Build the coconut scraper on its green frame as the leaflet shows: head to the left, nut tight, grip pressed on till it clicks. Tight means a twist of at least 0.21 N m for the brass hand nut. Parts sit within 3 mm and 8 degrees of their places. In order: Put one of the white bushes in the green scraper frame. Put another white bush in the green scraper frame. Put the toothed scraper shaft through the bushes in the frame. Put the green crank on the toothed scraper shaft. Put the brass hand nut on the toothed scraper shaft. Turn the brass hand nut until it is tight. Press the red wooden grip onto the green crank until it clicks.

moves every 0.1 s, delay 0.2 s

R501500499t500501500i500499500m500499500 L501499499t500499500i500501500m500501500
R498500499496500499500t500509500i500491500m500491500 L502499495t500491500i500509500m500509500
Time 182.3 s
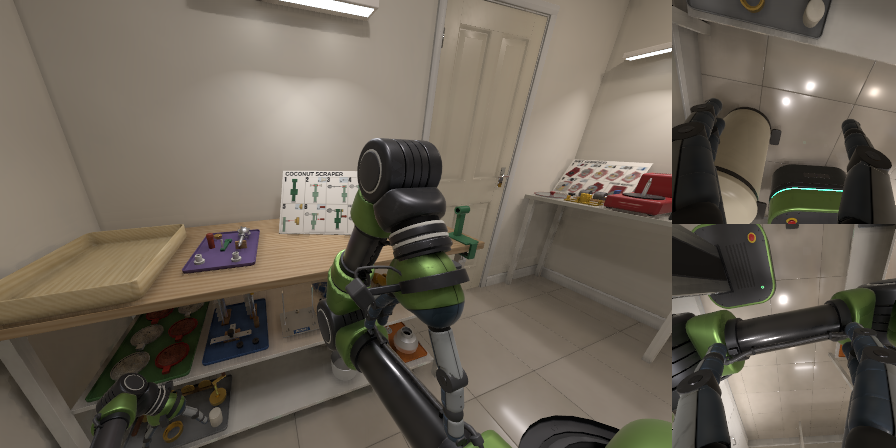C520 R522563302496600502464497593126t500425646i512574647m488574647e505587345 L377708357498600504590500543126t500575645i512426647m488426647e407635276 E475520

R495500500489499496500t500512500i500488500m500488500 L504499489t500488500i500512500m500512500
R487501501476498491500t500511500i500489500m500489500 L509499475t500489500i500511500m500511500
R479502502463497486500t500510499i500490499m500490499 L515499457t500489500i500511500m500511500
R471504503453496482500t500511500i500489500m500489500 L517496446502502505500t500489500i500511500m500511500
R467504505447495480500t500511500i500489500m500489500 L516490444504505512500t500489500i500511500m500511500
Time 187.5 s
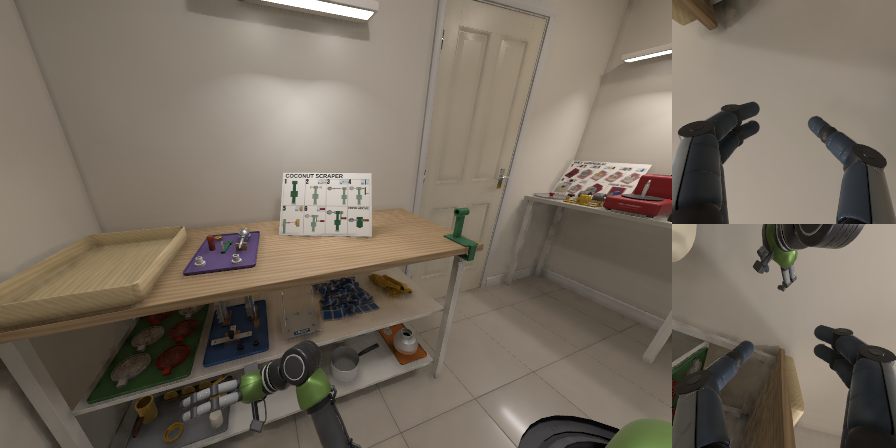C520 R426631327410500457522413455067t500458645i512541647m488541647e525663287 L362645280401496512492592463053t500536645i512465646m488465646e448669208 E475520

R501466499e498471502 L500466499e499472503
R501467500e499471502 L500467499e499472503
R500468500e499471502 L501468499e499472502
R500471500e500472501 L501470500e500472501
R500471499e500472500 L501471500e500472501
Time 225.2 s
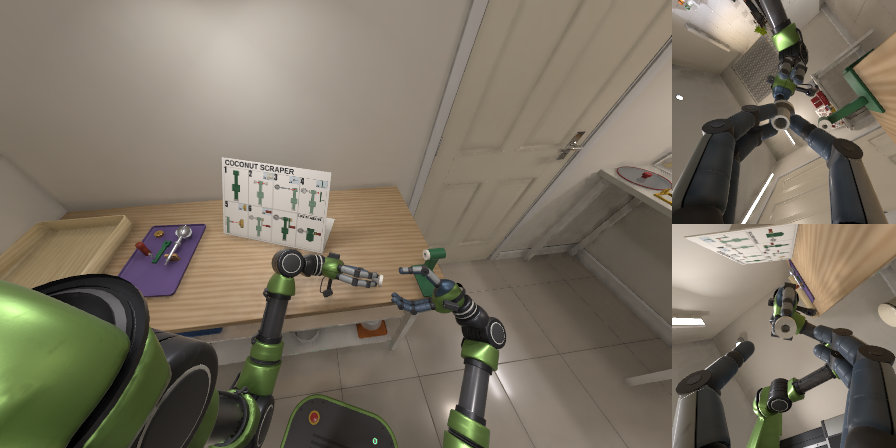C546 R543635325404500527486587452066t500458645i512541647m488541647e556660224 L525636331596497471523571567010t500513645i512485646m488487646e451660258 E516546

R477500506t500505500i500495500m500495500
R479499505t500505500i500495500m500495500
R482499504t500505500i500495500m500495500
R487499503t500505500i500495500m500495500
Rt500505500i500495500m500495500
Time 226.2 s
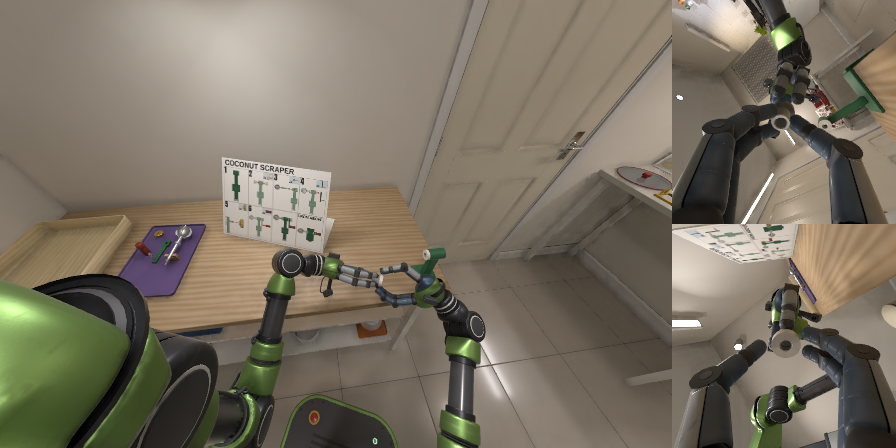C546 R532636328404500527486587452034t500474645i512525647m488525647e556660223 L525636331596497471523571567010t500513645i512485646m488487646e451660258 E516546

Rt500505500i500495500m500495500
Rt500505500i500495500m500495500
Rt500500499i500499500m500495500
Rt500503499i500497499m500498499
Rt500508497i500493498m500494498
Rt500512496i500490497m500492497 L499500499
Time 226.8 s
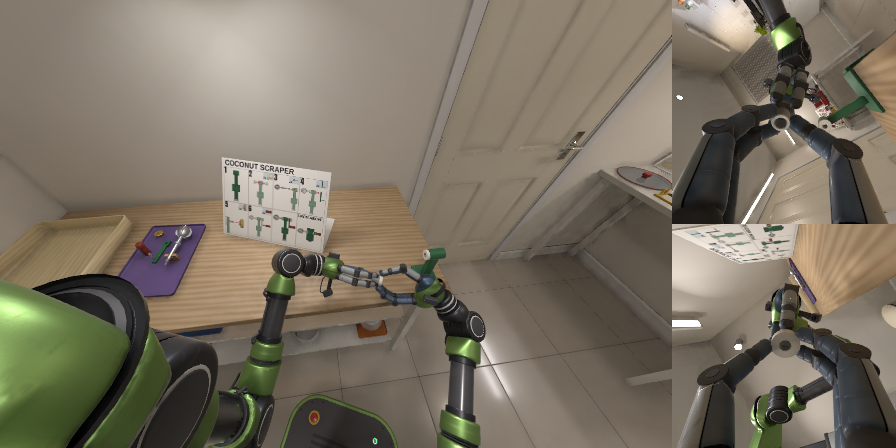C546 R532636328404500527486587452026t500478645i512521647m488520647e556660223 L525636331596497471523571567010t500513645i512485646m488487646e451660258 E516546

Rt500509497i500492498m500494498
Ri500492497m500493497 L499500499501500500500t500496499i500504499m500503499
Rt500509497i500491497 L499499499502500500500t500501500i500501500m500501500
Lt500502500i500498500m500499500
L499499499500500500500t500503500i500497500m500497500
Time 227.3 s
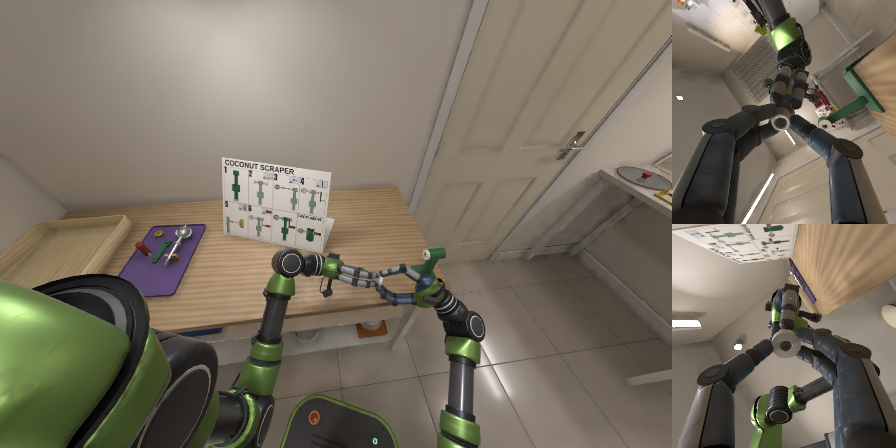C546 R532636328404500527486587452023t500480645i512521647m488520646e556660223 L525637331596497471523570568012t500514645i512484646m488486646e451660258 E516546

R505499497m500492498 L496500500t500503500i500496500m500496500
R513499495t500510497 L491500502t500508500i500492500m500491500
R522500492i500491497 L478501506499500500500t500516500i500485500m500484500
R528500491 L460502513t500523500i500478500m500478500
R526500492i500490497 L443504520501498504500t500527500i500474500m500474500
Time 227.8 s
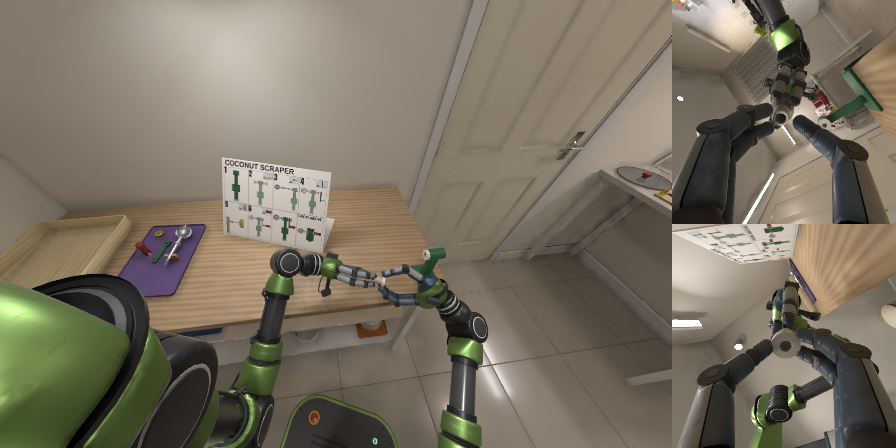C546 R536636327404500527486587452023t500480645i512521647m488520646e556660223 L522637332596497471523570567030t500523645i512475647m488477647e451660258 E516546

R517499494t500511497 L432507525503493510500t500522500i500479500m500477500
Rm500491498 L427508528504489517500
L425509529504485521500
Rt500511496m500490497 L425508530503484522500
Ri500489497 L424508530502483522500t500501500
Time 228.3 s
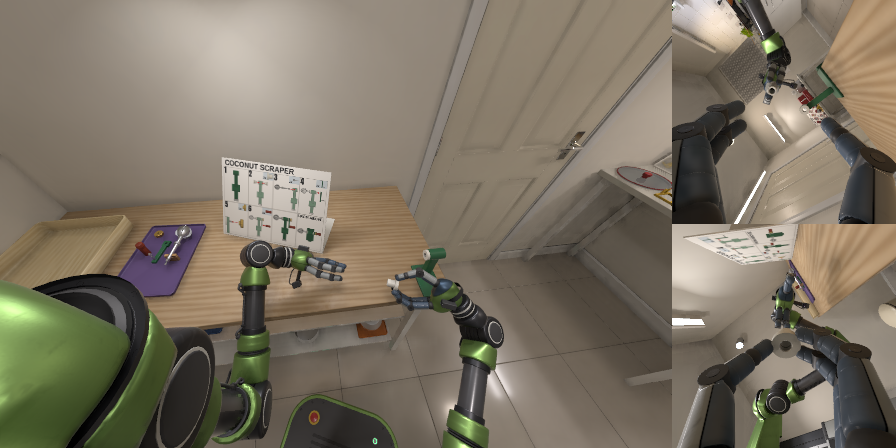C546 R542636325404500527486587452023t500480645i512521647m488520647e556660224 L496640342597512481505570571086t500552646i512449647m488449647e450660263 E516546

Rt500512496 L424507530501483522500
L424507530500483521500
L424506530500484520500
L424505530499484520500
L424504530498484519500
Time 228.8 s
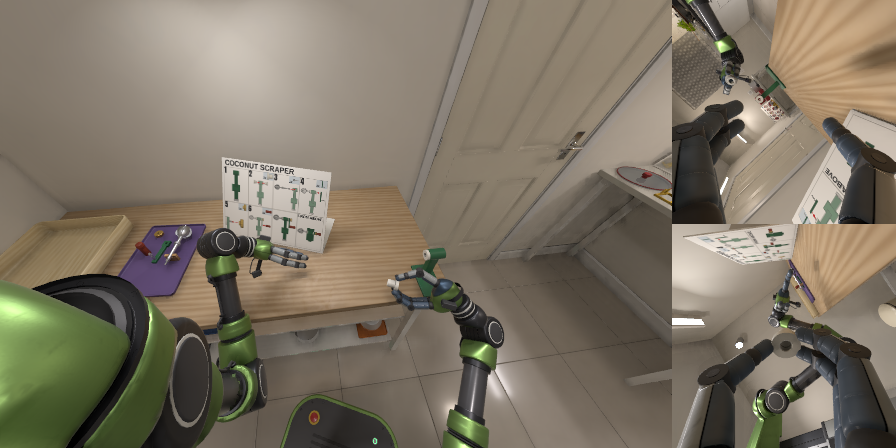C546 R542636325404500527486587452023t500480645i512521647m488519647e556660224 L463644356590542505466565568088t500553646i512448647m488448647e445658273 E516546

L424503530497483519500
L425502529496483518500
L424501529496484518500
L424501529495484518500
L424500529494484518500
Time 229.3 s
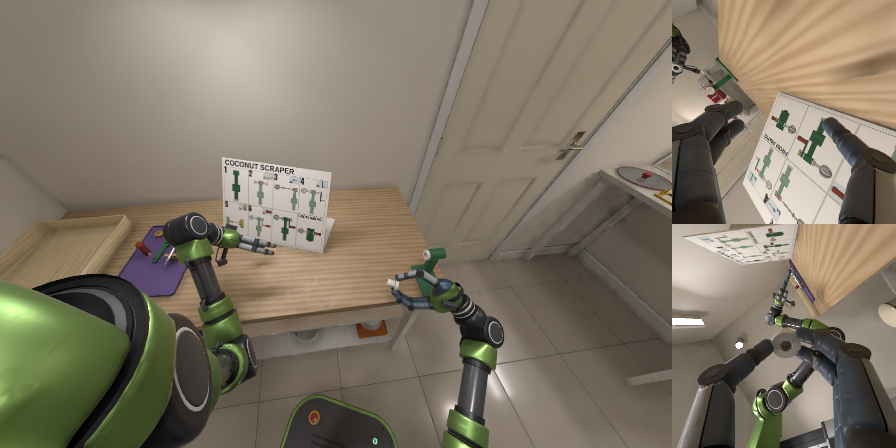C546 R542636325404500527486587452023t500480645i512521647m488519647e556660224 L435646367576561520440557556088t500553646i512448647m488448647e435654285 E516546

L424500529493484518500
L424499529492485518500
L424498528491485518500
L424497528490485518500
L424496528489485519500
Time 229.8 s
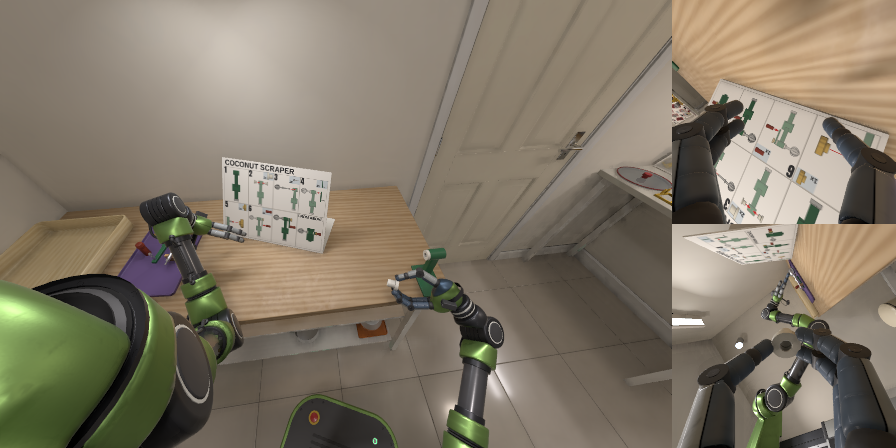C546 R542636325404500527486587452023t500480645i512521647m488519647e556660224 L404647379555579526418545536088t500553646i512448647m488448647e424645299 E516546

L424495528488485520500
L424495527486485521500
L424495527484485523500
L425497526481486525500
L428501525478486527500
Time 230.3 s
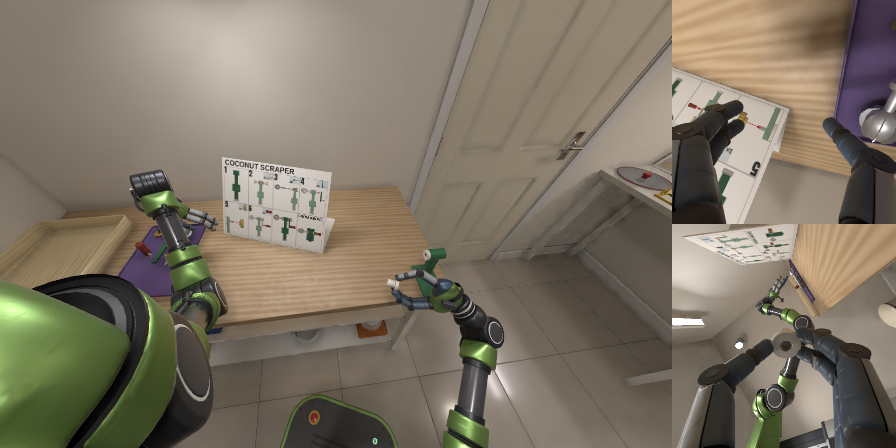C546 R542636325404500527486587452023t500480645i512521647m488519647e556660224 L372647390528594519404526511088t500553646i512448647m488448647e414631313 E516546

L441505520480489524500
L462509512487493517500
L481509505
L493506501
hold
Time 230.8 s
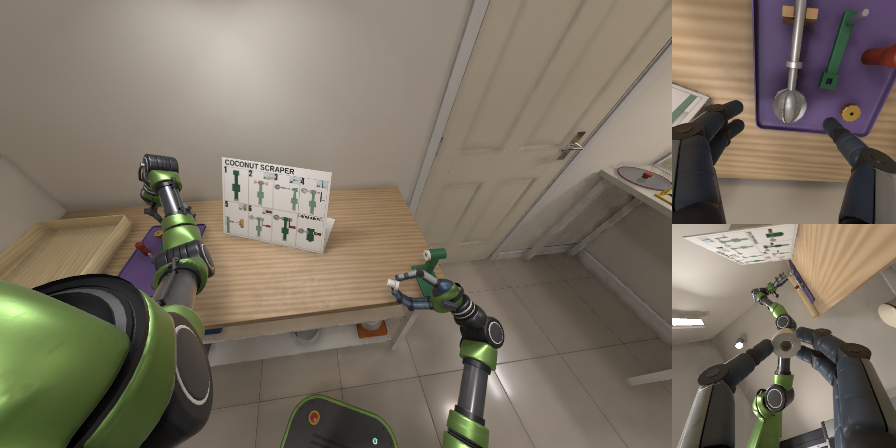C546 R543636325404500527486587452023t500480645i512521647m488519647e556660224 L350650396500600498400500494088t500553646i512448647m488448647e410613326 E516546

hold
hold
hold
hold
R501500499
R502500499 L501498499
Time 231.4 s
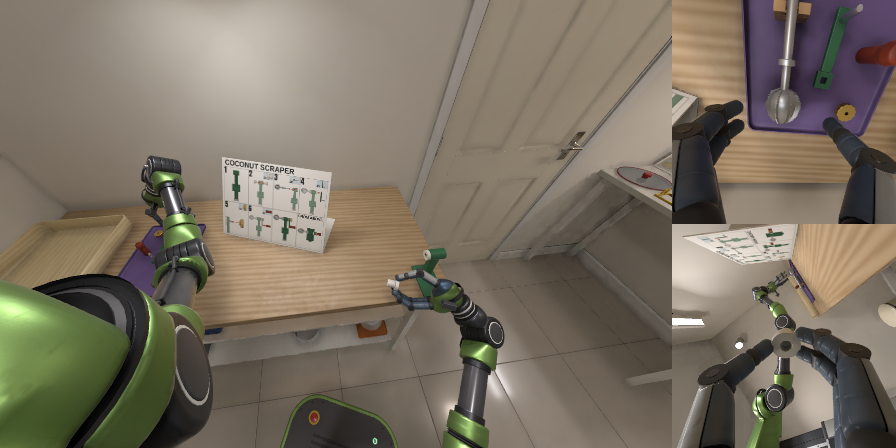C546 R543636325404500527486587452023t500480645i512521647m488519647e556660224 L349650397499600498400499494088t500553646i512448647m488448647e410613326 E516546

hold
hold
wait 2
L501509499t500496500i500505500m500504500
L501519499
L501526498500499501500t500496500m500504500
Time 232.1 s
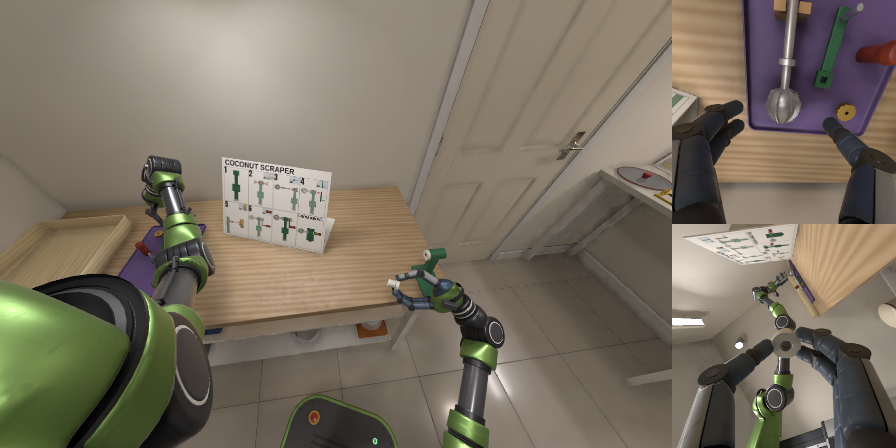C546 R543636325404500527486587452023t500480645i512521647m488519647e556660224 L349651397499600498400499494084t500551646i512450647m488449647e410613326 E516546

L500525499t500496500i500505500m500505500
L500522498t500496500i500505500m500505500
L501519498t500495500i500505500m500505500
L501513498t500495500i500505500m500505500
Lt500495500i500505500m500505500
